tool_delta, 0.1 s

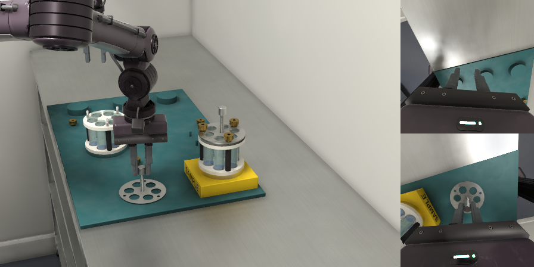R -127 680 1204, -1 100 0, -99 -1 -14, 17. L -303 618 1749, 0 100 0, 100 0 -2, 35. Base. Camera 748, 0 44 90, 100 0 0

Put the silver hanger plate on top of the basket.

R500499492500500500491 L500500500 B500500500
